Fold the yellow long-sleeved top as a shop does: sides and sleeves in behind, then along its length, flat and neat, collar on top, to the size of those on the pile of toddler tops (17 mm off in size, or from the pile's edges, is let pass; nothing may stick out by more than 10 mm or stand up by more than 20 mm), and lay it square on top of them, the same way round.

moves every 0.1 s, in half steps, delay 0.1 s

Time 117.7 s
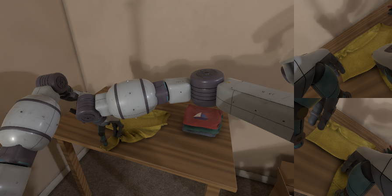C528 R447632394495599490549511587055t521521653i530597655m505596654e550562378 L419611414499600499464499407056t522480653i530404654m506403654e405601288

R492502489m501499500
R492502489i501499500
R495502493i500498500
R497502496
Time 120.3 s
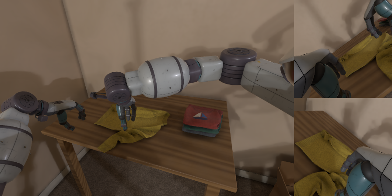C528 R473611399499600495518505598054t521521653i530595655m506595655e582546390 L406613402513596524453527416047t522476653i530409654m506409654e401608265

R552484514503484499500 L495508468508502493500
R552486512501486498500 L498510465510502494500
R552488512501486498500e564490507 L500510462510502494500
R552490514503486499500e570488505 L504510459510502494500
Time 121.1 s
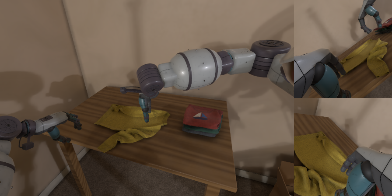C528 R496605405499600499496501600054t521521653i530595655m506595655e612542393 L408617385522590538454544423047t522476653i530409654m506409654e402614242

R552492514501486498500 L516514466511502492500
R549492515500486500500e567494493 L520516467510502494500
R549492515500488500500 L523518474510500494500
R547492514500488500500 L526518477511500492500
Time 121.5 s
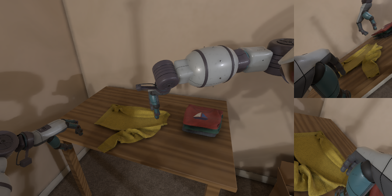C528 R507603408500600500486500599054t521521653i530595655m506595655e626541392 L412620379526585545456552427047t522476653i530409654m506409654e406620233

R546494516500488500500 L529520479511502492500
R544494515500488500500 L533524481511502492500
R544494515500488500500e558496485 L540526480511500492500
R543494514500488500500 L543528480511500492500
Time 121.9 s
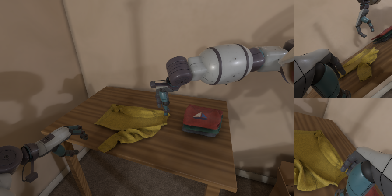C528 R516602412500600500477500597054t521521653i530595655m506595655e639542389 L419625375531579552459561432047t522476653i530409654m506409654e414630226

R539494512500490500500 L544528478511500492500
R536496513500492500500 L541528479511500492500
R528496511500492500500 L536526483510500494500
R522498510500494500500 L530520486507502495500
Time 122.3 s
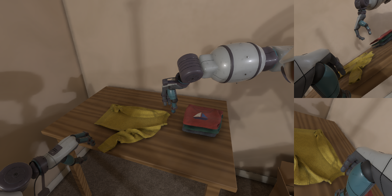C528 R524601414500600501470499595054t521521653i530595655m506595655e648543386 L429630371535573559463568437047t522476653i530409654m506409654e424640221

R515498506500496500500 L523514492506502497500
R512500504 L514510494504500497500
R505500503 L508506498
R502500501 L503502499
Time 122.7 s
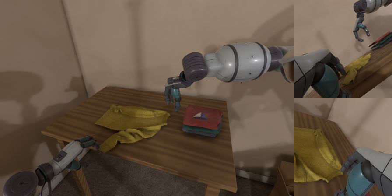C528 R527601415500600501468499595054t521521653i530595655m506595655e651543385 L432632369536571561464571439047t522476653i530409654m506409654e428643219

hold
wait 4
R502500501
hold
hold
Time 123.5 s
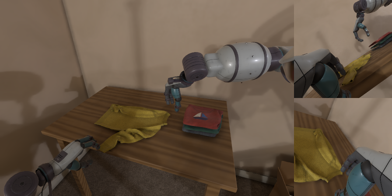C528 R527601415500600501468499595054t521521653i530595655m506595655e652543385 L432632369536571561464571439047t522476653i530409654m506409654e428643219

L503500504
L504502509
L506504514500502500500
L508504518
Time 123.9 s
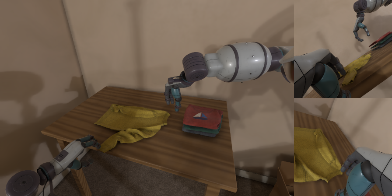C528 R527601415500600501468499595054t521521653i530595655m506595655e652543385 L433632371537571560463571439047t522476653i530409654m506409654e428644221

L509506525500502500500e495500522
L512508529500504500500e494502528
Re501494498 L512510529e497504528
L511510526500502500500e500506525
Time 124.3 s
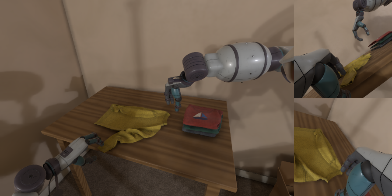C528 R527601415500600501468500595054t521521653i530595655m506595655e652543385 L436634377538571559462571440047t522476653i530409654m506409654e427644226

R500498500499498502500 L508512520e503506520
L506514514e504506514
R500500500500500500500 L504516509502500501500e507506508
L503518506
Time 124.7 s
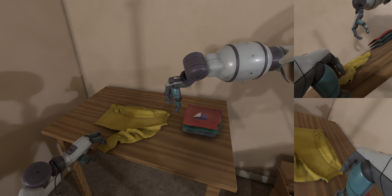C528 R527601415499600500468500595054t521521653i530595655m506595655e652542385 L437637380538571559461571441047t522476653i530409654m506409654e428645229

L502518505
L501514503
L500506500
L499502497
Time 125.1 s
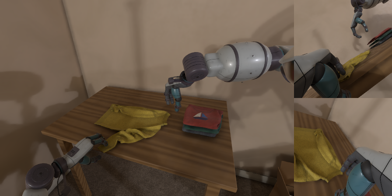C528 R527601415500600500468500595054t521521653i530595655m506595655e652542385 L437640381538570560462571441047t522476653i530409654m506409654e429647230

L496500495
L493500492
L492500489
L492500489
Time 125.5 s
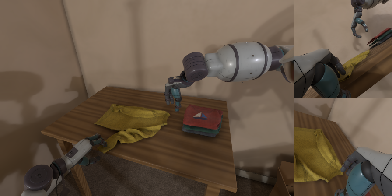C528 R527601415500600500468500595054t521521653i530595655m506595655e652542385 L436640379538570560462571441047t522476653i530409654m506409654e429646228

L491500491
L493500492
L494500494
L497498496
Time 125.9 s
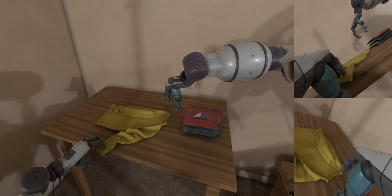C528 R527601415500600500468500595054t521521653i530595655m506595655e652542385 L434640378538570560462571441047t522476653i530409654m506409654e429646227

hold
hold
hold
L499500502504500497500t500496500i500503500m500503500
L499500502507500495500t500495500i500504500m500505500
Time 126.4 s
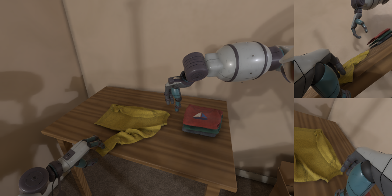C528 R527601415500600500468500595054t521521653i530595655m506595655e652542385 L434639377539570560462572442045t522475653i530410654m506410654e430647227

L501502503508500493500t500495500i500504500
L501500503508500493500t500495500i500504500m500505500
L501498503510500494500t500495500i500504500m500505500
L502500501510500494500t500495500i500504500m500505500
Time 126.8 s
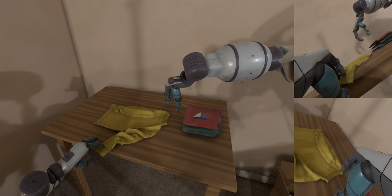C528 R527601415500600500468500595054t521521653i530595655m506595655e652542385 L434639378542563565466577447033t522469653i530415654m506416654e435651229

L504500502511500492500t500495500i500504500m500505500
L501498503508500493500t499495500i500504500m500505500
L501496503505500496500t499495500i500504500m500505500
L501496503t500495500i500504500m500505500
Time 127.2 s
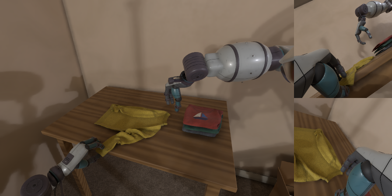C528 R527601415500600500468500595054t521521653i530595655m506595655e652542385 L435638379545557569469582452022t521463654i530420654m506422654e440655230

L502496501t500495500i500504500m500505500
L502494501t500495500i500504500m500505500
L502496501t500495500i500504500m500505500
L501496503t500495500i500504500m500505500
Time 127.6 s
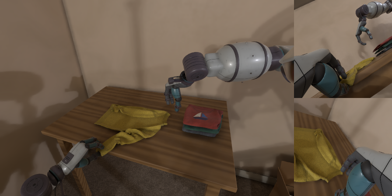C528 R527601415500600500468500595054t521521653i530595655m506595655e652542385 L435637379545557569469582452010t521457654i530425654m506428655e439655231

L501496503t500495500i500505500m500505500
L502494501t500495500i500505500m500506500
L502494501t500494500i500505500m500506500
Lt500494499i500505500m500506499
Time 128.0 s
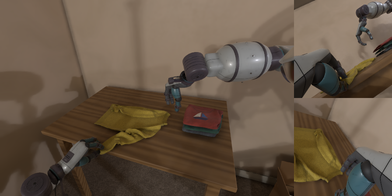C528 R527601415500600500468500595054t521521653i530595655m506595655e652542385 L436636379545557569469582452000t522452654i530430655m506433655e439654231

L499498502t500493499i500506500m500506499
Lt500495499i500507499
L500500500t500497499i500507499
Lt500490497i499507497m501504498
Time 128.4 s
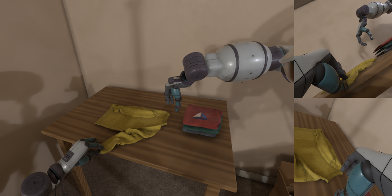C528 R527601415500600500468500595054t521521653i530595655m506595655e652542385 L436636380545557569469582452000t521452655i530433656m505436656e439654231

Lt501484495i499510496m501506497
Lt502479493i499512495m501507496
hold
Lt502481494
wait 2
L498496499
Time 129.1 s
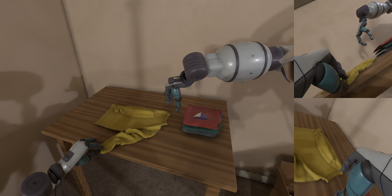C528 R527601415500600500468500595054t521521653i530595655m506595655e652542385 L436636380545557569469582452000t521450654i530432656m506436656e439654231

L499490497499502502500
L496480495498502504500
L494472494496500503500
L492462494494500503500
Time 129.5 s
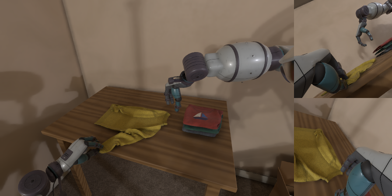C528 R527601415500600500468500595054t521521653i530595655m506595655e652542385 L435632379544559567467581451000t521450654i530432656m506436655e436652231

L492454494494500503500e457464491
L493444496493500505500
L492442498492498507500
L492438498492498507500
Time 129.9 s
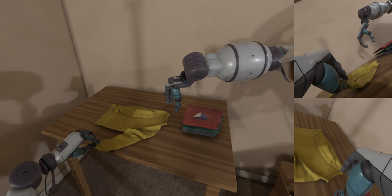C528 R527601415500600500468500595054t521521653i530595655m506595655e652542385 L433621378541565564465576446000t521450654i530432656m506436655e426643229

L493438501492496507500
L495438502490496506500
L495442502490496506500
L497444505490496506500
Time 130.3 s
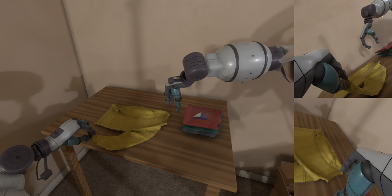C528 R527601415500600500468500595054t521521653i530595655m506595655e652542385 L431608378536571560463570439000t521450654i530432656m506436655e415632229

L500444513490496506500e449434511
L505444521489496508500e448428522
L507446529487496507500
L512448536487496507500
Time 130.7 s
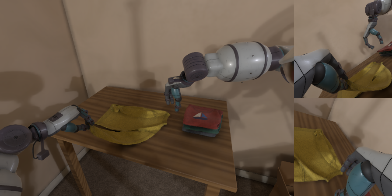C528 R527601415500600500468500595054t521521653i530595655m506595655e652542385 L432597382531578554461562432000t521450654i530432656m506436655e404617234

L512448541487496507500
L515450544487496507500
L516454547489496508500
L517458548489496508500
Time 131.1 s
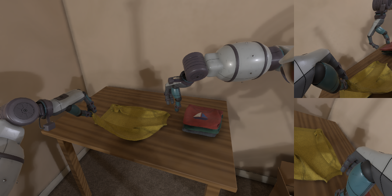C528 R527601415500600500468500595054t521521653i530595655m506595655e652542385 L435587391525585546460553425000t521451654i530432656m506436655e397605247

L517462548487496507500
L516466547488496505500
L514470546490496506500
L516472547490496506500
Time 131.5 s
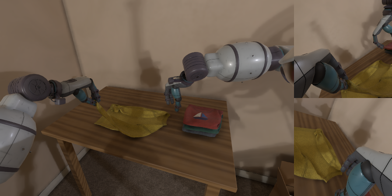C528 R527601415500600500468500595054t521521653i530595655m506595655e652542385 L438580401520590539460544420000t521451654i530432656m506437655e397600264

L517470548490496506500
L521472550490496506500
L520474552490496506500
L521476554490496506500
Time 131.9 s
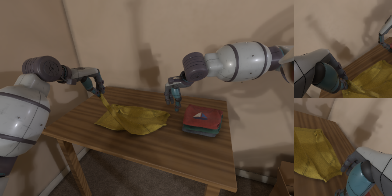C528 R527601415500600500468500595054t521521653i530595655m506595655e652542385 L442574411515594531460535415000t521451654i530432656m506437655e400596282

L521478554491496504500
L520482552493496505500
L519486549493498505500
L517490541494498503500
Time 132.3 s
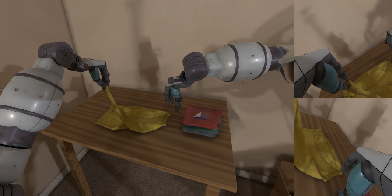C528 R527601415500600500468500595054t521521653i530595655m506595655e652542385 L446570422512596525461528412000t521451654i530432656m506437655e405591297

L512494533496498503500
L508496523498498504500
L504496514499498502500
L503498506
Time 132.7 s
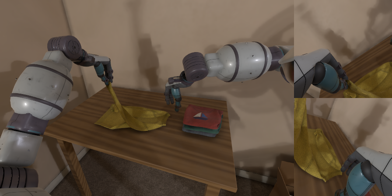C528 R527601415500600500468500595054t521521653i530595655m506595655e652542385 L448569428510597523462524411000t521451654i530432656m506437655e408588304

L501500503500500500500
L500500500
hold
hold
hold
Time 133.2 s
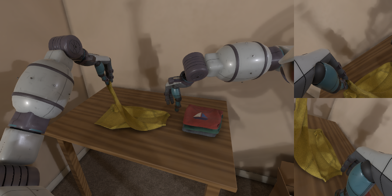C528 R527601415500600500468500595054t521521653i530595655m506595655e652542385 L448569428510597523462524411000t521451654i530432656m506437655e408588304

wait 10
L502500505
L505500512
L509502521
L512502529500498500500
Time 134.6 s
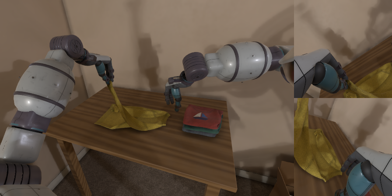C528 R527601415500600500468500595054t521521653i530595655m506595655e652542385 L449569430510597523461524411000t521451654i530432656m506437655e410588306

L517504541
L521506550500498500500
L523510555
L523514558500498500500
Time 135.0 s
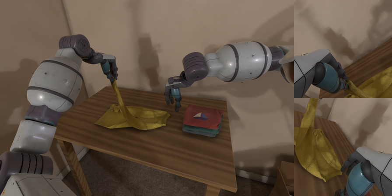C528 R527601415500600500468500595054t521521653i530595655m506595655e652542385 L453571440510597522463524410000t521451654i530432656m506437655e415587314

L523516558500496500500
L523516558
L524518556502498501500
L524520553502498501500
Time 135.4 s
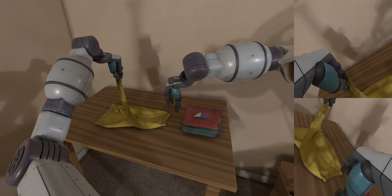C528 R527601415500600500468500595054t521521653i530595655m506595655e652542385 L458574453510597522464524410000t521451654i530432656m506437655e423586324

L522522552
L522522552502496501500
L523528551e528498524
L522532548504498500500
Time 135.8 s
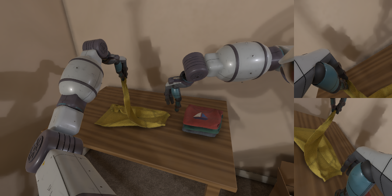C528 R527601415500600500468500595054t521521653i530595655m506595655e652542385 L463579464509597522466524409000t521451654i530432656m506437655e430585331

L520538547505498498500
R500500500 L520544547505498498500
L519546544505496498500
L520546543507496499500
